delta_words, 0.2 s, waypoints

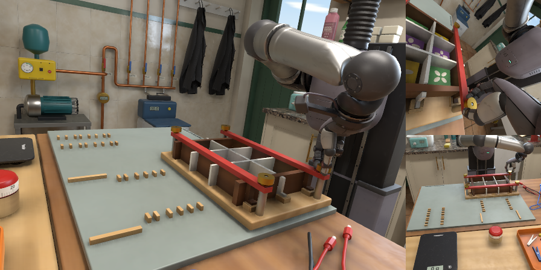R 250 165 492, 0 100 1, 26 -1 97, 17, tips 10 25 104, 20 53 105, 6 57 106, -8 36 47. Base. Camera 261, 3 25 97, 99 -12 0

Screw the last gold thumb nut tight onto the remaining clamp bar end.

R right 1 near 1 cw 9 close 15t506522491i498490497m498486494r500499501 B500500500
